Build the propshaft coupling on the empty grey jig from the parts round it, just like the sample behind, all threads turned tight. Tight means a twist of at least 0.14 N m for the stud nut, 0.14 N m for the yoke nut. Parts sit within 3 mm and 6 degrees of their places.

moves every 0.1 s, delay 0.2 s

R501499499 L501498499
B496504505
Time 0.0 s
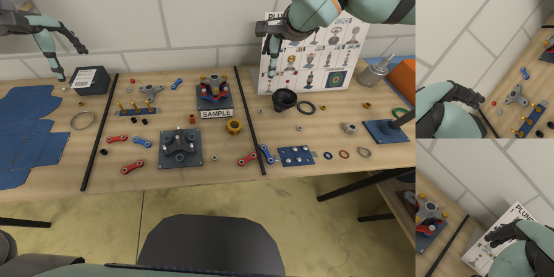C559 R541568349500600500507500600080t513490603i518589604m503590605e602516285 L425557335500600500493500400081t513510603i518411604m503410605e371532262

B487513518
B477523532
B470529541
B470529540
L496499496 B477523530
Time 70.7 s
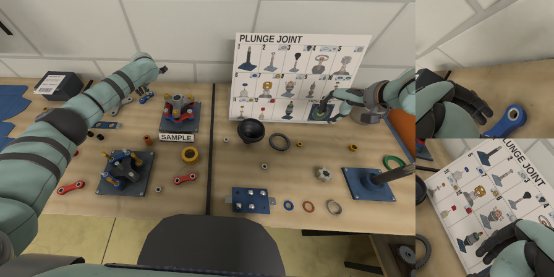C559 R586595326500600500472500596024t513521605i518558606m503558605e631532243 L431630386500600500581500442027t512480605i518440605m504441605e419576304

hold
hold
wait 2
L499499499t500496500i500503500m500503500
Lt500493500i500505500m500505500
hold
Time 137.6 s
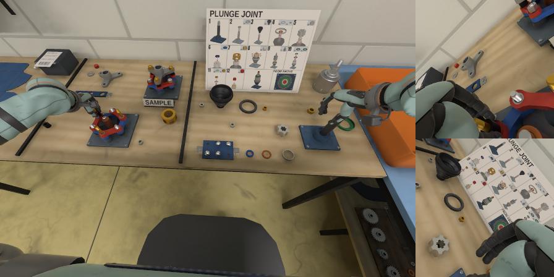C559 R587595325500600500473500596025t513521605i518558606m504558605e632531242 L398619351500600500528500404014t512474604i517448605m504447605e371565262

L500498499t500501500i500501500m500501500
Li500499500m500499500
Lt500501500i500498500m500498500
L500498499t500502500i500497500m500497500
Lt500503500i500497500m500497500
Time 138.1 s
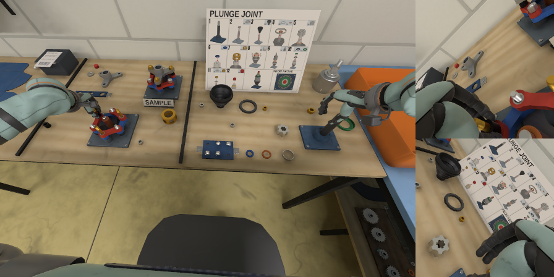C559 R587595325500600500473500596025t513521605i518558606m504558605e632531243 L398618351500600500528500404016t512476604i517447606m504446605e371565262

Lt500505500i500495500m500496500
hold
hold
Lm500499500
hold
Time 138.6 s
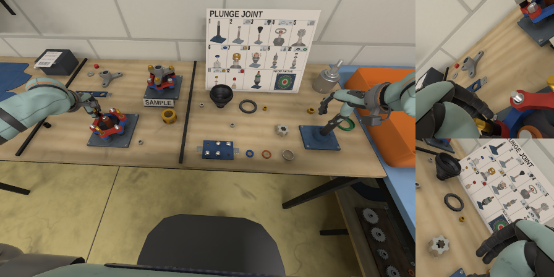C559 R587595325500600500473500596025t513521605i518558606m504558605e632531242 L398618351500600500528500404027t512480604i517441606m504441606e371565262

hold
L495493499500499500500i500499500m500499500
L487488498500498500500
L473490498500496500500
L459495498500493500500
L450500497500491500500
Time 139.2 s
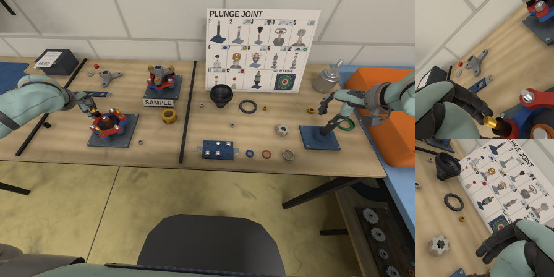C559 R587595325500600500473500596025t513521605i518558606m504558605e631531242 L391615351500600500531500405028t512481604i518440606m503440606e369561260

L445502497500491500500
L444502497500490500500
L444502497500490501500
L444503497500490501500
L446504497500491501500
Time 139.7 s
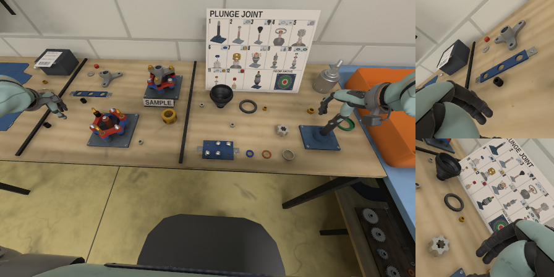C559 R587595325500600500473500596025t513521605i518558606m504558605e632531243 L362617351501600499547499412028t512481604i518440606m503440606e368558257

L454509497500492501500
L464514498501493501500
L479516499
L493514499
L500507499500499501500
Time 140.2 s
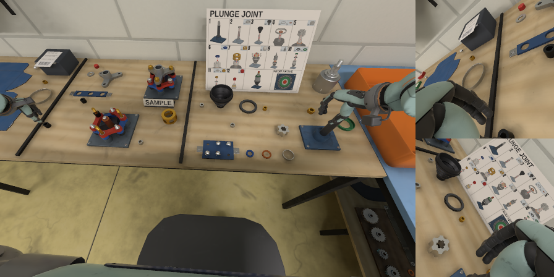C559 R587595325500600500473500596025t513521605i518558606m504558605e632531243 L340623350501600500558500419028t512481604i518440606m503440606e370564260

L501501499
hold
hold
L501506500
L501513500500501500500
L501514500
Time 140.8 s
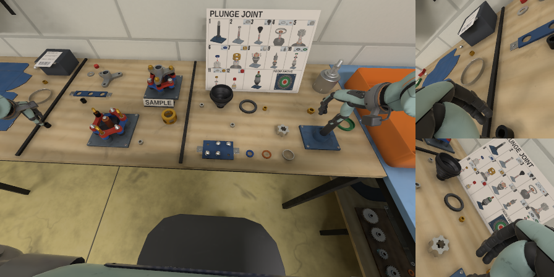C559 R587595325500600500473500596025t513521605i518558606m504558605e632531243 L339626350500600500559500419028t512481604i518440606m503440606e371566261

L501512500
L500506499
hold
hold
hold
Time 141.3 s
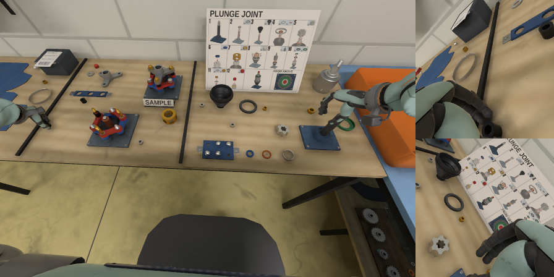C559 R587595325500600500473500596025t513521605i518558606m504558605e632531242 L339632350500600500558500419028t512481604i518440606m503440606e372570262

Lt501495500i500506500m500506500
L501498498
Lt500495500i500506500m500506500
Lt500496500i500507500m500506500
Lt500496500i500506500m500506500
Lt500501500i500507500m500506500
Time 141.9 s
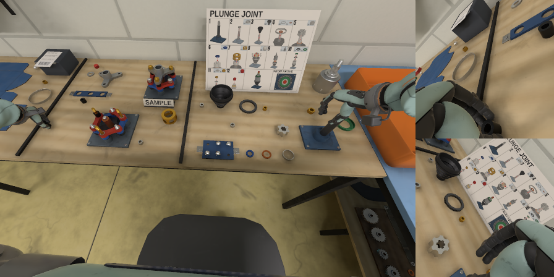C559 R587595325500600500473500596025t513521605i518558606m504558605e632531243 L339632350500600500558500419017t513476605i517446606m503446606e372569262

L500498499t500496499i500503499m500501499
Lt501491497i500504498m500501498
Lt501488497
Lt501489497i500505498m500503499
Lm500504499
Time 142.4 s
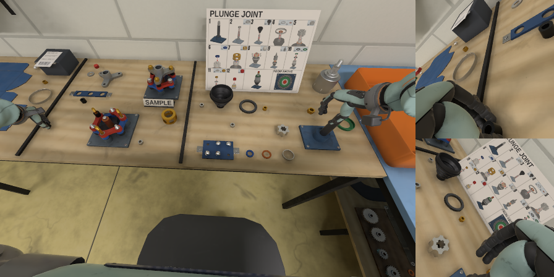C559 R587595325500600500473500596025t513521605i518558606m504558605e632531243 L339632350500600500558500419014t513476604i518450606m503448605e372569262

Li499507498
hold
hold
L502488499
L506478498501503500500
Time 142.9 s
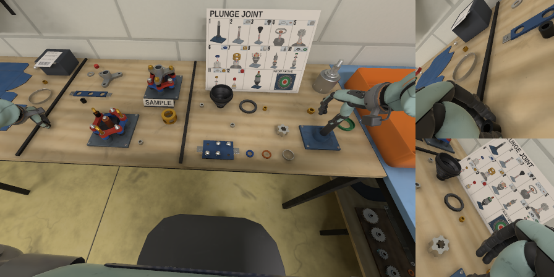C559 R587595325500600500473500596025t513521605i518558606m504558605e632531242 L339632350500600500558500419013t513474604i518450606m503448606e372569262

L519474493500512500500
L535474489500520500500
L546475486500526500500
L552478485500530500500e492469481
L554480484500532499500
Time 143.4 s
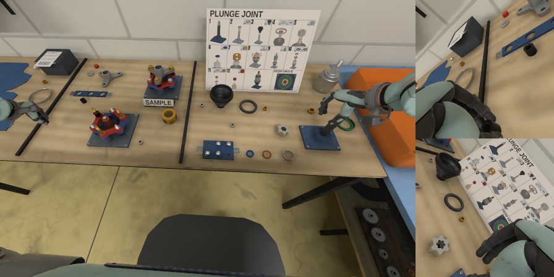C559 R587595325500600500473500596025t513521605i518558606m504558605e632531242 L350622347499600501540501408013t513474604i518450606m503448606e367558253

L555481484499532499500t500492498i500506498
L555481485499532499500
L555481485500532499500
L554481484500532499500
L553481484500531500500
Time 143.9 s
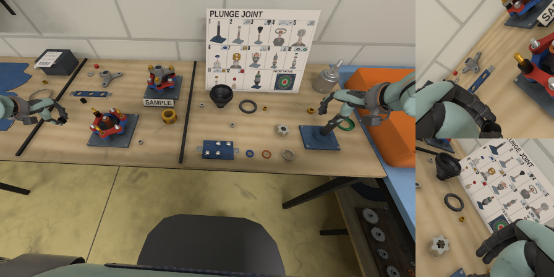C559 R587595325500600500473500596025t513521605i518558606m504558605e632531243 L379612339499600500482500402013t513475604i518450606m503448606e365544247

L549484485500529500500
L542488487499525499500
L530496491499518499500
L518503495500511499500
L508503497500505499500
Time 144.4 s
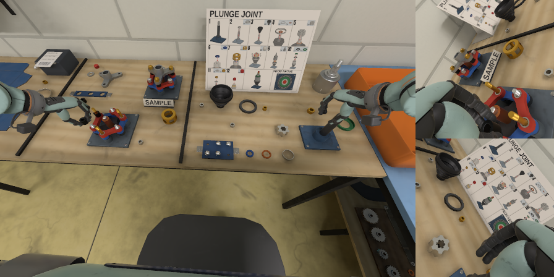C559 R587595325500600500473500596025t513521605i518558606m504558605e632531243 L404605332499600501436500423013t513475604i518450606m503448606e365546248

hold
hold
hold
L500501499500500499500
L501504499
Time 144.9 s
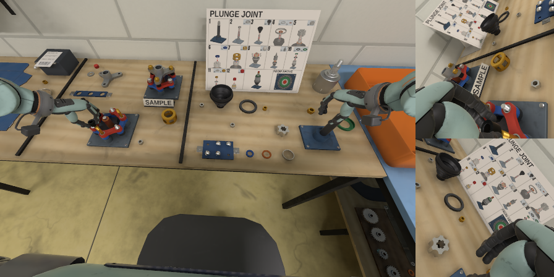C559 R587595325500600500473500596025t513521605i518558606m504558605e632531243 L407606331499600500431500428013t513475604i518450606m503448606e365548248

L501508499
L500510499
L500511499
L500512499
L500512499
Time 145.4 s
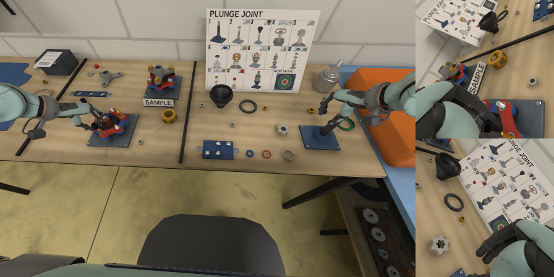C559 R587595325500600500473500596025t513521605i518558606m504558605e632531243 L408611331500600500431500428013t513475604i518450606m503448606e365552249

L500512499
L500511499
L500510499
L500505499
hold
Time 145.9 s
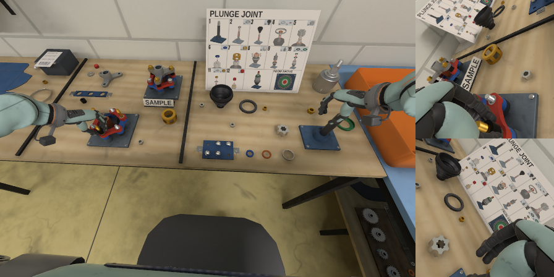C559 R587595325500600500473500596025t513521605i518558606m504558605e632531243 L408618331500600500431500428013t513475604i518450606m503448606e366558249

hold
Lt500496499i500503499m501502499
L500498499t500501500i500501500m500501500
Li500499500m500499500
Lt500501500i500498500m500498500
Lt500501500i500497500m500497500
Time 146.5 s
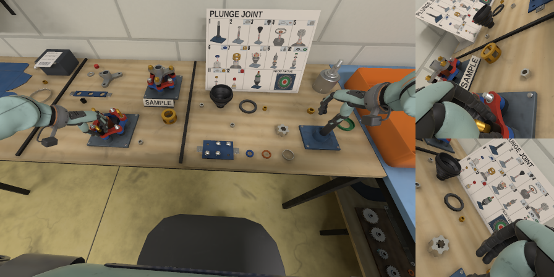C559 R587595325500600500473500596025t513521605i518558606m504558605e632531243 L408619331500600500431500428015t513476605i518450606m503448606e366558249

Lt500503500i500497500m500497500
Lt500506500i500492500m500493500
Lt500504500
Lt500502500m500496500
hold
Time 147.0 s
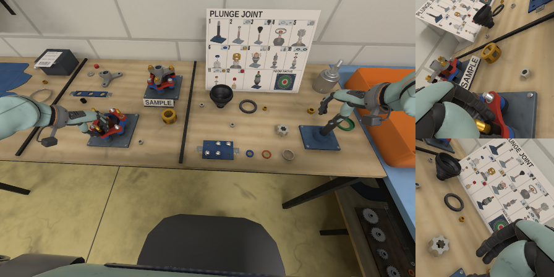C559 R587595325500600500473500596025t513521605i518558606m504558605e632531243 L408619331500600500431500428024t512480605i518444606m503443606e366558249

hold
Li499500500
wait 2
L500490499
L500480499
L500472499
L500469498
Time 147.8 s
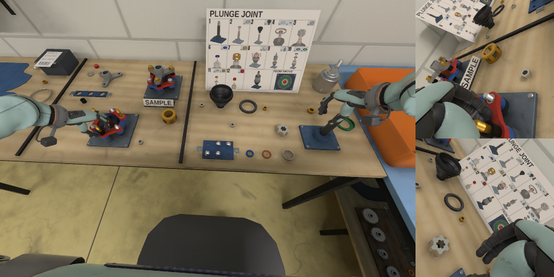C559 R587595325500600500473500596025t513521605i518558606m504558605e632531243 L408616331500600500431500428028t512481605i517440606m503440606e366555249

L501474498
L500482499
L500490499
L500496499
L500498499
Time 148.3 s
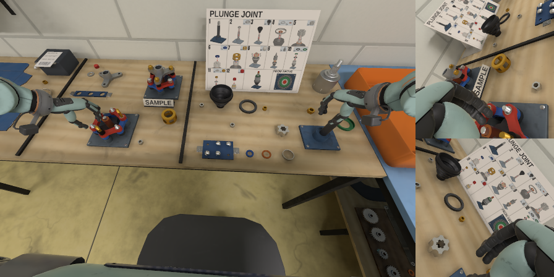C559 R587595325500600500473500596025t513521605i518558606m504558605e632531243 L408604331500600500431500428028t512481605i517440606m503440606e365546248

hold
B500501500
B503507500
B507519500
B512532500
B516543500
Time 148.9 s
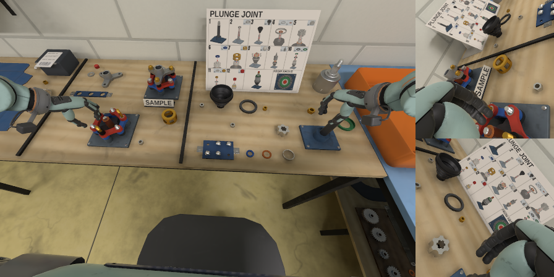C558 R586595325500600500473500596025t513521605i518558606m504558605e628532244 L407603331500600501431500428028t512481605i517440606m503440606e362547250

B519551500
B521556500
B521556500
B520552500
B517545500
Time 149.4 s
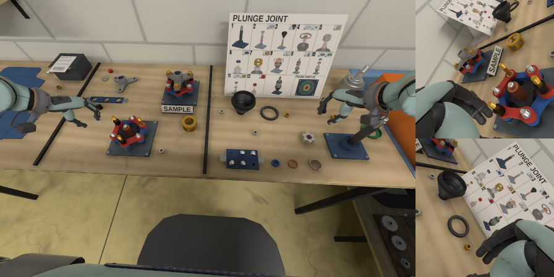C559 R587595325500600500472500596025t513521605i518558606m504558605e629531244 L408604331500600500431500428028t512481605i517440606m503440606e363546249

B513536500
B509524500
B504510500
hold
hold
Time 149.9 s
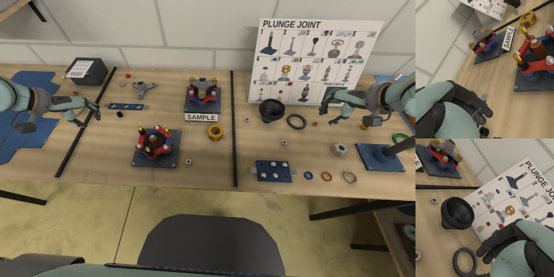C559 R588595325501600500473501596025t513521605i518558606m504558605e634531241 L409604330501600500431501428028t512481605i517440606m503440606e367546247

hold
hold
hold
hold
hold
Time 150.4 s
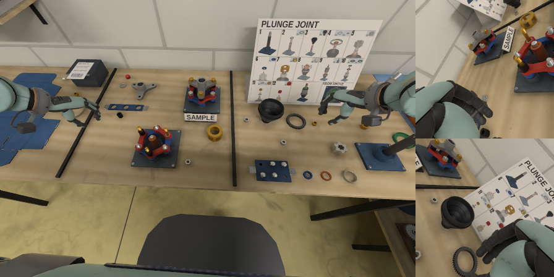C559 R587595325500600500473500596025t513521605i518558606m504558605e631531243 L408603331500600500431500428028t512481605i517440606m503440606e365546248

hold
L501495504500501500500
L501496512500502500500
L501507524500504500500
L502520535500506500500
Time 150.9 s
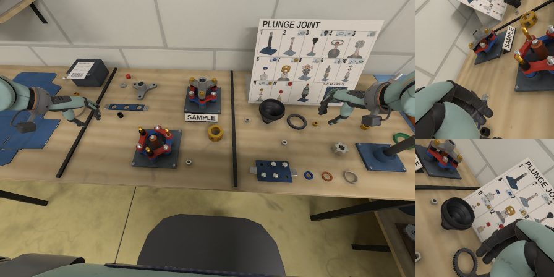C558 R587595325500600500473500596025t513521605i518558606m504558605e631531243 L408603333500600500430500429028t512481605i517440606m503440606e365549251

L503528542500507500500
L504531544501507501500
L505530540501507501500
L504527532501506501500
L502521519
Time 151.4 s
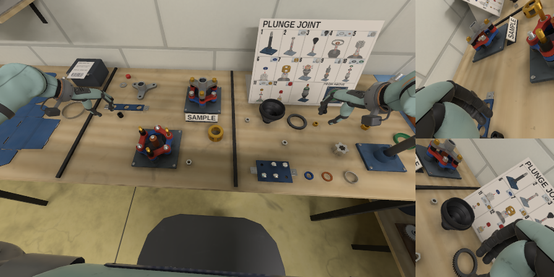C559 R587595325500600500473500596025t513521605i518558606m504558605e632531242 L410616353501600499422500437028t512481605i517440606m503440606e377571271

L501516508501501501500
L500508501
hold
L499499499
hold
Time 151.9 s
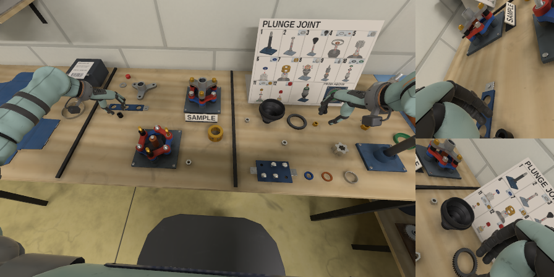C559 R587595325500600500473500596025t513521605i518558606m504558605e632531242 L410625361500600500419500441028t512481605i517440606m503440606e382576277

L500500499
L499506499
L498512500
L498514500
L499512499
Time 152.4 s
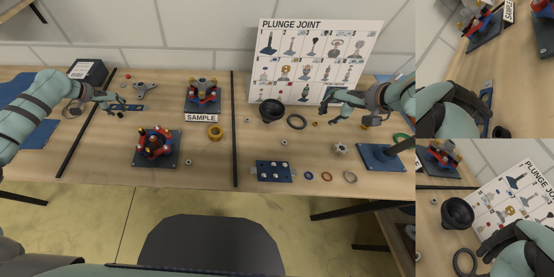C559 R587595325500600500473500596025t513521605i518558606m504558605e632531242 L410629361500600500419500441028t512481605i517440606m503440606e383577277

L500506499
hold
hold
hold
Lt500495500i500506500m500506500
hold
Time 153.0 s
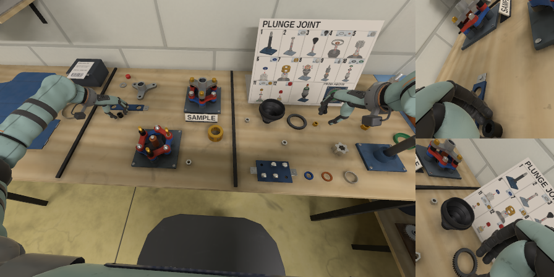C559 R587595325500600500473500596025t513521605i518558606m504558605e632531242 L410632361500600500419500441028t512481605i517440606m503440606e384579277

Lt500495500i500506500m500506500
Lt500495500i500506500m500506500
Lt500496500i500506500m500506500
Lt500501500i500502500m500507500
Lt500496499i500503499m500502499
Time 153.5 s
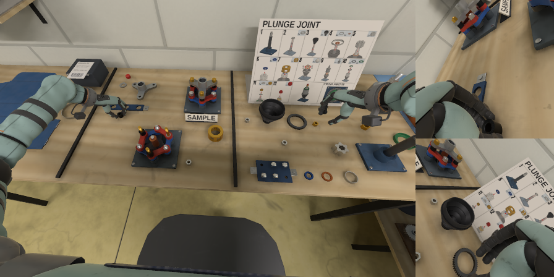C559 R587595325500600500473500596025t513521605i518558606m504558605e632531242 L410632361500600500419500441015t513476605i517448606m503448606e384579277

Lt501491497i500505498
Lt501491498i500504498
L501498499500500499500t501491498i500505499m501502499
Lt500493499m501503499
hold
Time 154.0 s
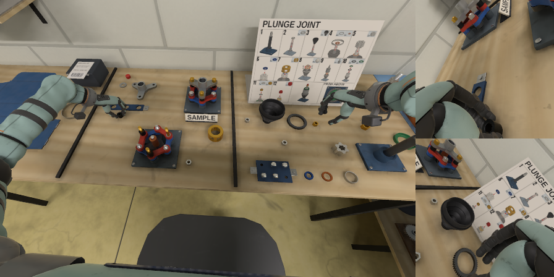C559 R587595325500600500473500596025t513521605i518558606m504558605e632531242 L410632361500600500419500441014t513475604i518449606m503449606e384579277

hold
hold
L502488497500499500500t501492498
L506477495500497500500t501491498
L520472488500489501500i499506498
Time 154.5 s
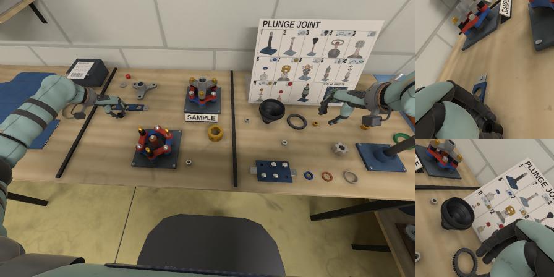C559 R587595325500600500473500596025t513521605i518558606m504558605e632531242 L410631361500600500420500440014t513476605i518449606m504449606e384578277

L535471479500481501500t501490497m500504498
L546473473500476499500
L551476470500474499500
L552477471500474499500i500507498
L552477474499473499500
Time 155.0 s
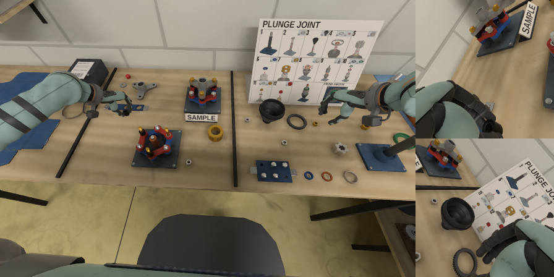C559 R587595325500600500473500596025t513521605i518558606m504558605e632531243 L429617350499600500445499416013t513475605i517449606m503450606e375568270

L553478476499472499500e519512526
L552478478500472499500
L550480478500474499500
L544484477500477499500
L529493477500483500500
